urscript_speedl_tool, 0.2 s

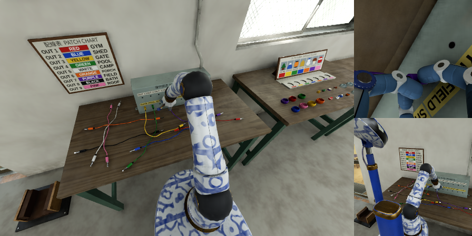R -66 646 702, -15 83 54, -23 -56 80, 6, tips 0 2 122, 14 6 134, -15 -2 131. Base. Camera 705, 0 75 66, 100 0 0

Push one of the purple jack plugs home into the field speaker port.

speedl(in_tool([-0.003, -0.011, -0.049, 0.00, 0.00, 0.00]), a=5)
rq_move(194)
set_thumb([0.000, -0.049, 0.014])
set_index([-0.016, -0.008, -0.010])
set_middle([-0.001, 0.011, -0.005])
set_base([0.002, 0.000, 0.00])
